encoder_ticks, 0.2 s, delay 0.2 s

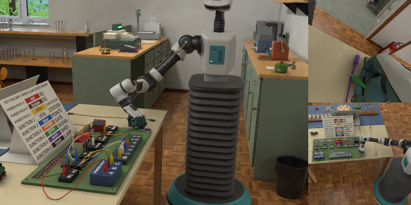R joints 23 41 83 76 -96 -75, 452 -388 768, 0 0 -100, 23 97 0, 10, tips 17 29 107, 17 65 108, 6 43 74, -10 40 66, -21 39 60. Torso joints 294. Base. Camera 2232 41 1416, -95 -18 -26, -19 98 2
2311,2509,2993,2908,960,1192,10,17,29,107,17,65,108,6,43,74,-10,40,66,-21,39,60,294,0,0,2048

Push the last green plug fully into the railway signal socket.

2310,2507,2990,2906,963,1188,8,18,31,107,18,62,108,6,43,74,-10,40,66,-21,39,59,294,0,0,2048
